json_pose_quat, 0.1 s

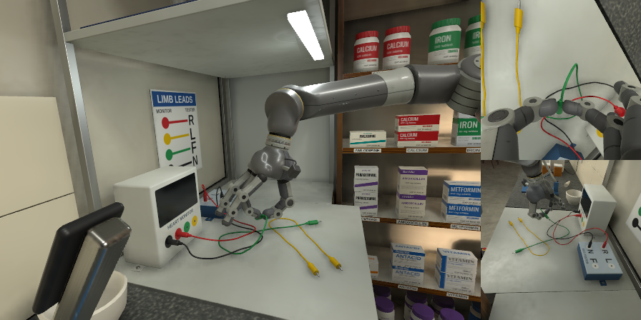R 538 347 87, 0 29 -96, -3 96 29, 6, tips 0 -17 158, 30 96 175, 0 12 160, -30 96 175. Base. Camera -29 563 352, 94 -29 -19, -30 -95 -6
{"arm": {"position": [0.538, 0.347, 0.087], "rotation": [0.001, -0.014, 0.989, 0.147], "gripper": 0.006, "thumb": [0.000, -0.017, 0.158], "index": [0.030, 0.096, 0.175], "middle": [0.000, 0.012, 0.160], "ring": [-0.030, 0.096, 0.175]}, "base": [0.000, 0.000, 0.000]}

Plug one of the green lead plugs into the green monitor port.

{"arm": {"position": [0.553, 0.380, 0.083], "rotation": [0.033, -0.147, 0.965, 0.216], "gripper": 0.000, "thumb": [0.000, -0.008, 0.153], "middle": [0.000, 0.000, 0.153]}}
